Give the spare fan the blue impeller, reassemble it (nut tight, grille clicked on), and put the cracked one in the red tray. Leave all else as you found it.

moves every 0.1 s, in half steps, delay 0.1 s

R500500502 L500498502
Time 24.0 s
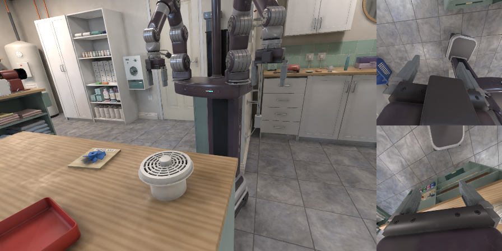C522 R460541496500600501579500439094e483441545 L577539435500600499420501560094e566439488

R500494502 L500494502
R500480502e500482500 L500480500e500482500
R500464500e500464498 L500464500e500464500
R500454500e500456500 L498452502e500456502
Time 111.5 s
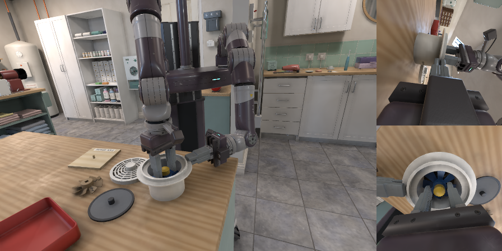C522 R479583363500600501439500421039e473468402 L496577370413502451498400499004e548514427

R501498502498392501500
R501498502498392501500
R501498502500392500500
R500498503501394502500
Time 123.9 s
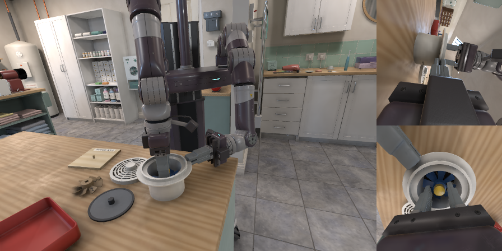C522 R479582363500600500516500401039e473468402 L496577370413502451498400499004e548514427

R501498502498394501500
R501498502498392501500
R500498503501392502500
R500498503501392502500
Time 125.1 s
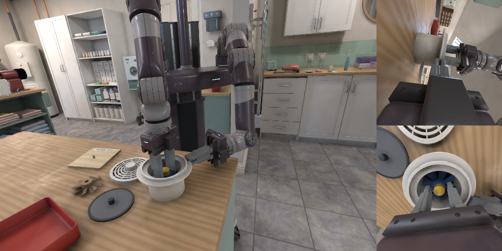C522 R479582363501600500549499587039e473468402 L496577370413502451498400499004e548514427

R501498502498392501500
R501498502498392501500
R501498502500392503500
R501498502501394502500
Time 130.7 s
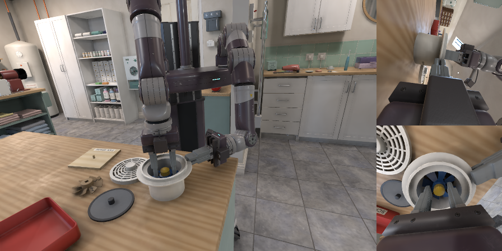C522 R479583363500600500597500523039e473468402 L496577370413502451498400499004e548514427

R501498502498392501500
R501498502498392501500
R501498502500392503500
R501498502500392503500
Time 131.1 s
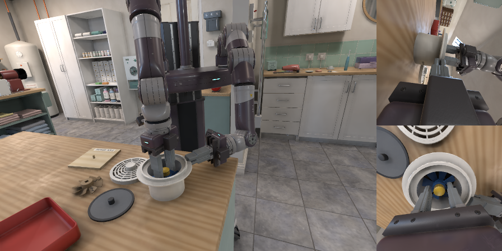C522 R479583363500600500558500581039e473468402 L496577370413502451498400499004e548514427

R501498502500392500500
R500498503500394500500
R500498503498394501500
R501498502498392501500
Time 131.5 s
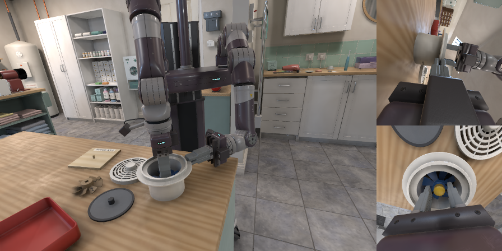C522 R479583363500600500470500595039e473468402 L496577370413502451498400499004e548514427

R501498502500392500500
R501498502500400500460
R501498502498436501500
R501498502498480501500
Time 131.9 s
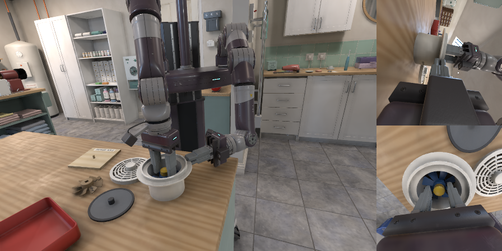C522 R479583363500600500415500553039e473468402 L496577370413502451498400499004e548514427

R501498502500538500500
R501498502500586500500
R501498502500606500500
R501498502500610500500
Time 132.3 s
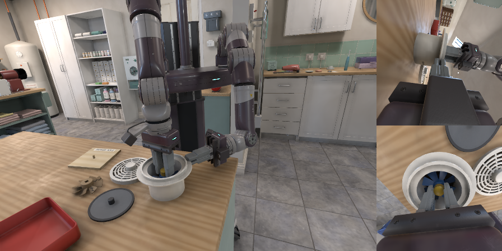C522 R479583363500600500422500563025e473468402 L496577370413502451498400499004e548514427

R501498502500610500500
R501498502502608499500
R501498502500608497500
R501498502499610498500
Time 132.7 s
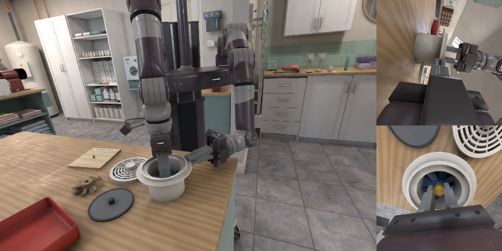C522 R479583363500600500494500600025e473468402 L496577370413502451498400499004e548514427

R501498502500610500500
R501498502500608500500
R501498502499608498500
R501498502499608498500
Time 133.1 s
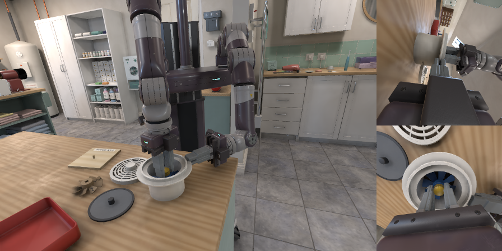C522 R479583363500600500570500571025e473468402 L496577370413502451498400499004e548514427

R501498502500608497500
R501498502500610497500
R501498502500610497500
R501498502500608497500
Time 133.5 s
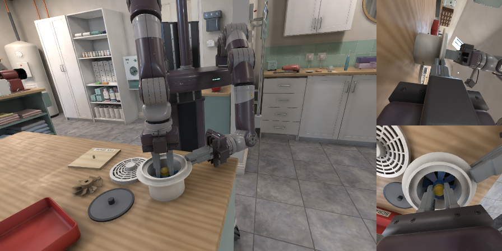C522 R479583363499600500600501496025e473468402 L496577370413502451498400499004e548514427

R501498502499608498500
R501498502499610498500
R501498502499610498500
R501498502499608498500
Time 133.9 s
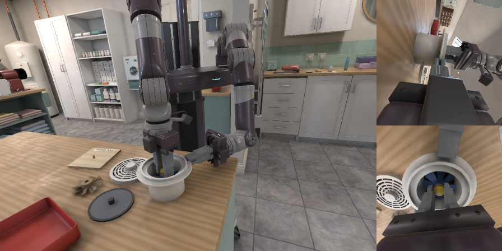C522 R478583363499600501565501424025e473468402 L496577370413502451498400499004e548514427

R501498502499610498500
R501498502499608498500
R501498502499590498500
R501498502497570500500
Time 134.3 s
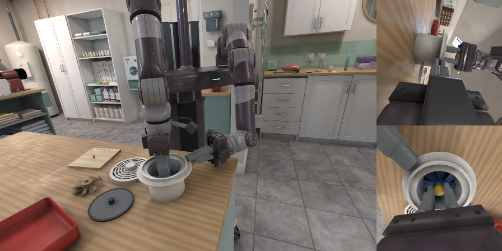C522 R478583363500600501491501400025e473468402 L496577370413502451498400499004e548514427

R502498499498562501500
R502498499500560500500
R500498497499558498500
R500498497499558498500
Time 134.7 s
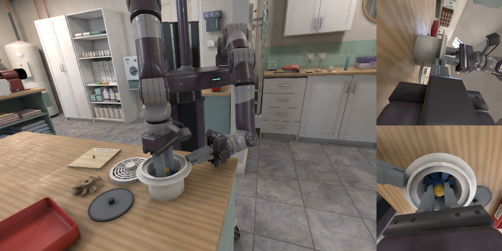C522 R479583364500600501447501415026e473468402 L496577369413502450498400499004e548514427

R502498499498558501500
R500498500498554501500
R500498500500534500500
hold
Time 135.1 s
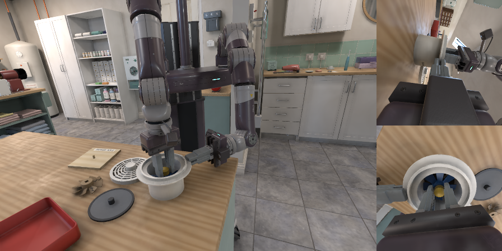C522 R479583363500600500420500440026e473468402 L496577369413502451498400499004e548514427

hold
R501498502497502500514 L501500504502500499517
hold
hold
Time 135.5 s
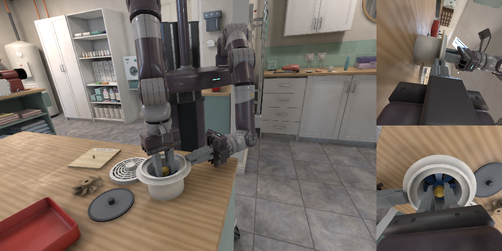C522 R479583363500600500415500448027e473468402 L496577370413502451498400499015e548514427

hold
R500496503
R500488503 L509496506
R501478502 L519496513
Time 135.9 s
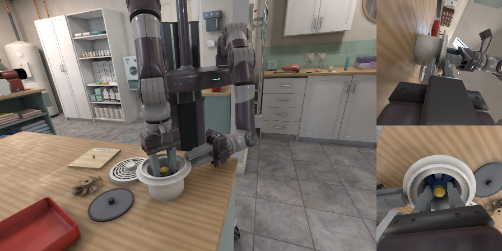C522 R478583363500600500414500448039e473468402 L496578370413503451497400498021e548514427

R502462503 L531492522
R501450502 L536488531498500501500
R497452502 L537474542
R490462500 L531460551
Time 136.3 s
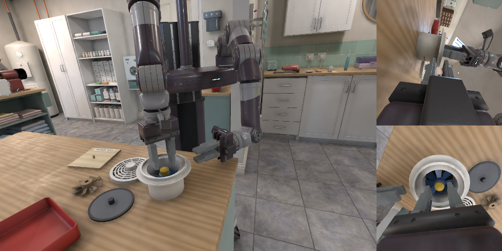C522 R478574363500600499414500448039e472462405 L503576375413503450498400499021e552511428

R473472492 L523452550
R454478486 L517454544
R433484479 L509464533
R417490473 L503478522
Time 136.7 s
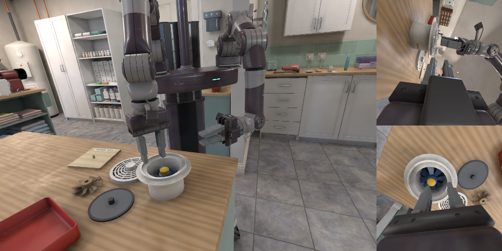C522 R473569361500600500414500448039e468458406 L508567384413503450497400499021e557500429

R409498471501500502500 L503488510
R409504471
R419516476
R435524480 L500498503
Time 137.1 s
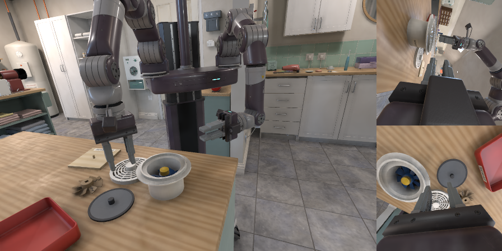C522 R451569354501600501414501448039e457461403 L508565387413503450498400499021e558496430

R456534487
R473538492
R486532498
R496522501
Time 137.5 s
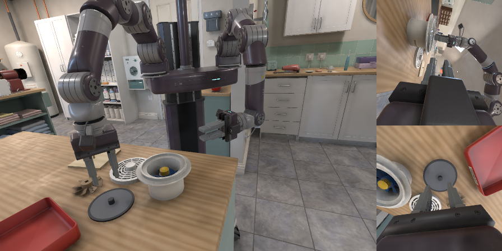C522 R442577351500600501414501448039e451469400 L508565387413503451498400499021e558497430

R501510502
hold
hold
hold
hold
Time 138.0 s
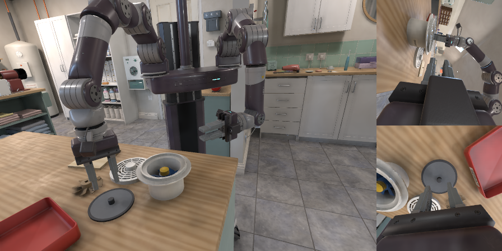C522 R442579351500600500414500448039e451472399 L508565387413502451498400499021e558497430

R500506503
R500518503
R501534502
R501544502
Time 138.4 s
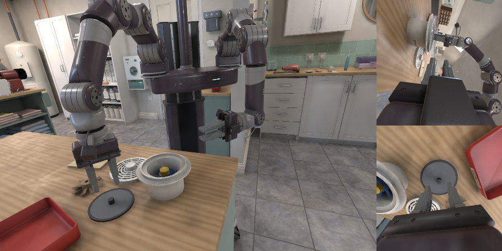C522 R442582351500600500414500448039e450473398 L508565387413502451498400499021e558497430

R501542502
R502536503
R501526502
R500518503
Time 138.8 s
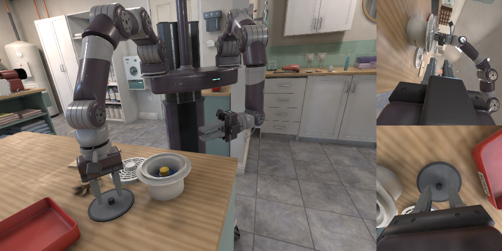C522 R442592351500600501414500448039e450481396 L508565387413503451498400499021e558497430

R501512502
R502508503
hold
hold
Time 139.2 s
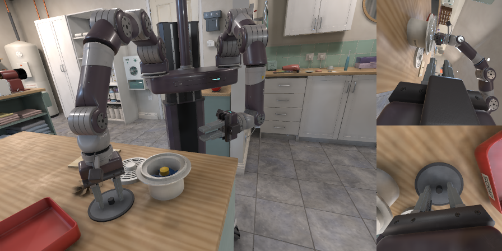C522 R442595351500600500414500448039e450484395 L508565387413503451498400499021e558497430

R501498502500500500461
hold
hold
hold
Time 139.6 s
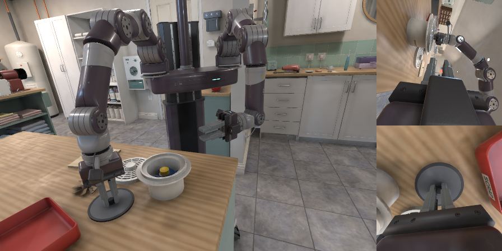C522 R442595351500600500414500448014e450484395 L508565387413502451498400499021e558497430

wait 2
R500486503
R500472503
R502452503
R502434503
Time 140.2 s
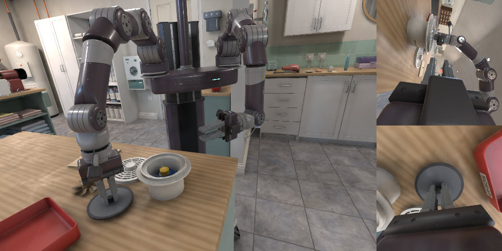C522 R442592351500600500414500448014e450482396 L508565387413502451498400499021e558497430

R505416504
R509404506
R521410509
R532426514
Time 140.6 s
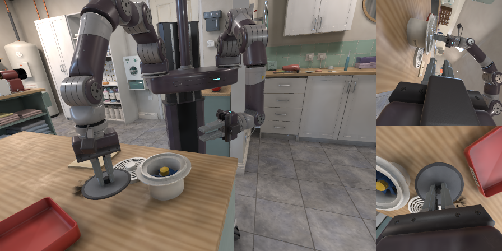C522 R443575351500600500414500448014e451468400 L508565387413502451498400499021e558497430

R545446519
R561462523
R577480529
R589494535
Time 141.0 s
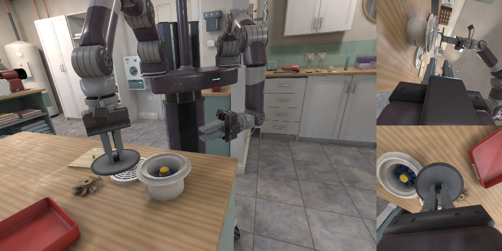C522 R452563355500600500414500448014e457458405 L508565387413502451498400499021e558497430

R593504537
R589514535
R571524528
R548530520
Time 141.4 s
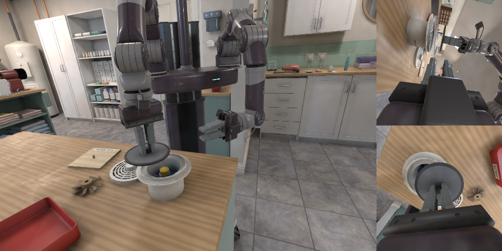C522 R471564362499600500414499448014e468455408 L508565387413502451498400499021e558497430

R525532512
R511524505
R504512502
hold
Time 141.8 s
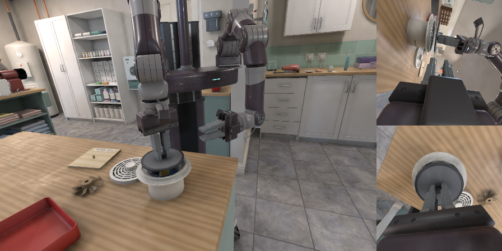C522 R478570364500600501414500448014e472458407 L508565387413502451498400499021e558497430

hold
hold
R500504503
R498512501
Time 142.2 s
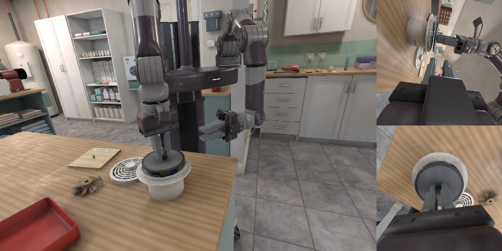C522 R478571364500600500414500448014e472459407 L508565387413502451498400499021e558497430

R498516501
R500514503
R500512503
R501510502
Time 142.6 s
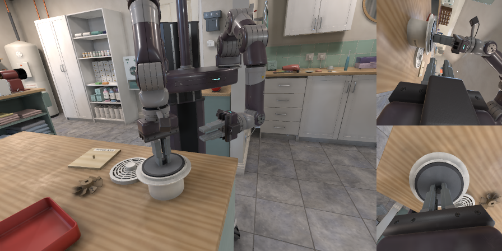C522 R478575364500600501414500448014e472461405 L508565387413502451498400499021e558497430

R501506502
R501502502
R500500503
hold
hold
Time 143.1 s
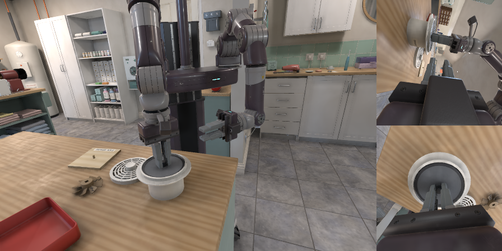C522 R478576364500600500414500448014e472462405 L508565387413502451498400499021e558497430

R501500502
R501500502499500498540
R501500502500500500540
R501500502500500500533
hold
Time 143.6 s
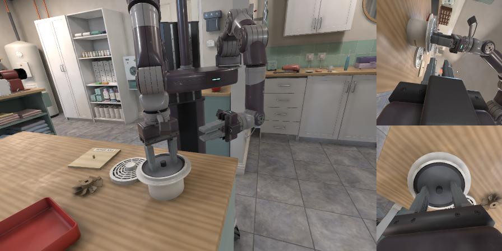C522 R478576364500600501414500448058e472463405 L508565387413502451498400499021e558497430

hold
hold
hold
R500488503
R500476503
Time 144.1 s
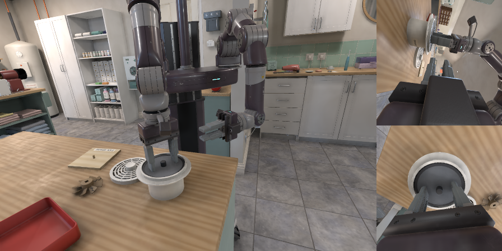C522 R478576364500600500414500449058e472463405 L508565387413502451498400499021e558497430

R500464503
R496460508
R482464515
R465472527
